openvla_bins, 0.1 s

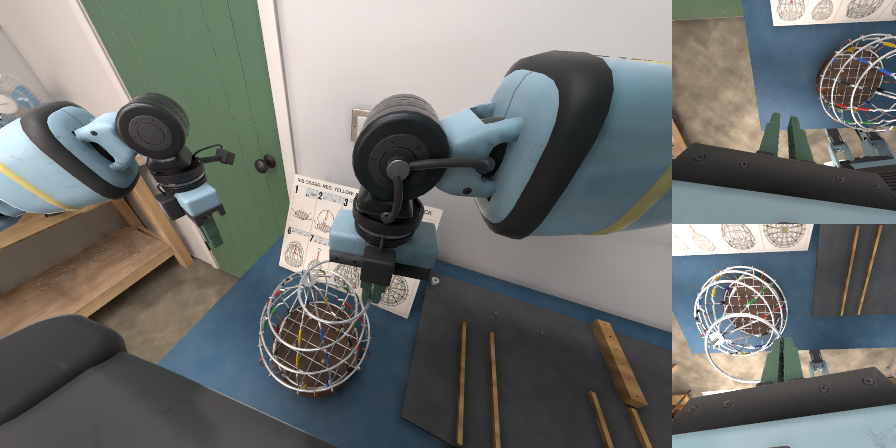R 51 96 319, -1 77 63, 97 16 -19, 4. L -239 27 435, 0 76 65, 75 42 -50, 13. Base. Head 18 40. Camera 583, 0 -77 -64

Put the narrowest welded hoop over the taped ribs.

118 125 136 128 125 125 0 128 128 128 128 128 128 30 128 128 128 128 128
